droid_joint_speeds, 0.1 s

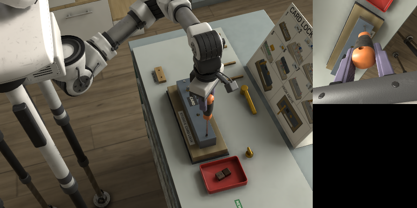R joints -27 105 70 110 69 104 139, 607 -214 1121, 0 2 -100, -73 -68 -1, 31. Torso joints 668. Base. Camera 374 -911 2013, 8 64 -77, 97 -24 -10

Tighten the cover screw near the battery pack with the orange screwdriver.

[0.00, 0.06, -0.05, -0.05, -0.08, 0.04, -0.13, 0.79, 0.000, 0.000, 0.000, 0.00]
